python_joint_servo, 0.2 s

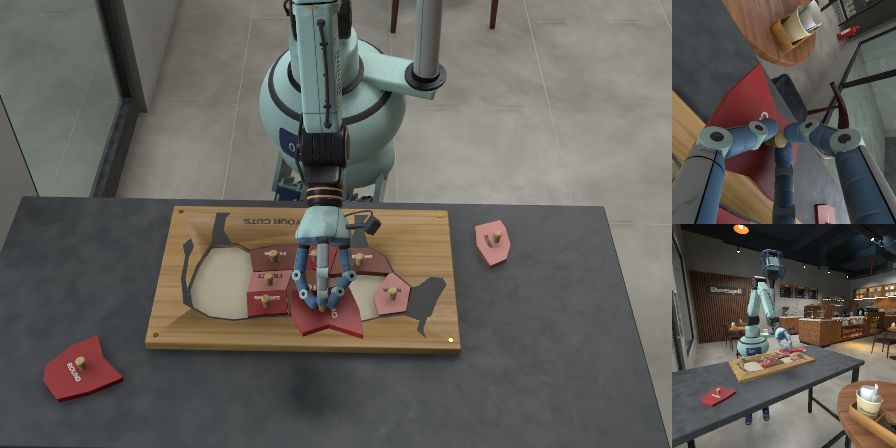R joints -21 23 123 8 -30 53, 557 209 146, 79 26 -56, 53 -74 41, 11, tips 0 -15 146, 7 4 143, -14 8 146. Torso joints 265. Base. Camera 1297 482 1194, -64 -22 -74, -32 95 0
arm.servo_j([-0.364, 0.404, 2.140, 0.139, -0.528, 0.920])
arm.gripper.move(0.011)
arm.move_thumb(0.000, -0.015, 0.146)
arm.move_index(0.007, 0.004, 0.143)
arm.move_middle(-0.014, 0.008, 0.146)
torso.move(0.265)
base.move(0.000, 0.000, 0.000)

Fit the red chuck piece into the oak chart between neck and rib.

arm.servo_j([-0.303, 0.382, 2.178, -0.227, -0.540, 1.121])
arm.gripper.move(0.000)
arm.move_thumb(0.000, -0.010, 0.144)
arm.move_index(0.007, 0.004, 0.142)
arm.move_middle(-0.008, 0.001, 0.143)
